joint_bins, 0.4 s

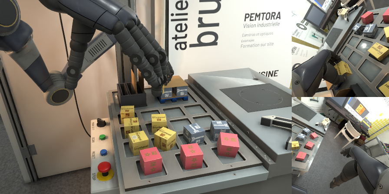R joints -83 78 47 113 -79 -100 -20, 398 -23 1040, 0 0 -100, 100 0 0, 96, tips 15 -12 123, 21 106 124, 4 106 125, -13 107 122, -28 104 102. L joints 70 35 -37 97 33 -85 -29, 462 473 834, 3 18 -98, -100 5 -2, 42, tips 15 -19 124, 21 -75 125, 4 -76 125, -13 -76 121, -28 -72 109. Torso joints 495. Base. Camera 458 -308 1157, -5 89 -44, 100 4 -2

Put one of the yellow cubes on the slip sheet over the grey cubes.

128 128 128 128 128 128 128 255 128 128 128 128 128 128 128 128 128 128 128 128 128 128 128 118 174 156 57 143 134 144 72 128 128 128 128 128 128 128 128 128 128 128 128 128 128 128 128 128 128 128
